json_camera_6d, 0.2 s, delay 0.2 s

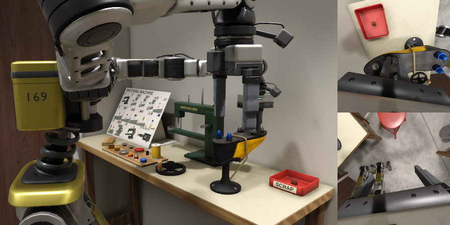R 114 6 544, 1 99 17, 23 16 -96, 110. L 291 55 1044, 0 99 17, -96 5 -28, 17. Base. Camera 426, -1 -99 -17
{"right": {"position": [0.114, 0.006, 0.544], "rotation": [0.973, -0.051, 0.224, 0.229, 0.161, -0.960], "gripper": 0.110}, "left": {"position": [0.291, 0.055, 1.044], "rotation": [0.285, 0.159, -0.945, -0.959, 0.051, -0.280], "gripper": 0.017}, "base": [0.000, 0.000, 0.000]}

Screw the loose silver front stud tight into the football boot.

{"right": {"position": [0.114, 0.006, 0.544], "rotation": [0.973, -0.050, 0.224, 0.229, 0.161, -0.960], "gripper": 0.110}, "left": {"position": [0.292, 0.055, 1.043], "rotation": [-0.104, 0.170, -0.980, -0.995, -0.006, 0.104], "gripper": 0.000}, "base": [0.000, 0.000, 0.000]}
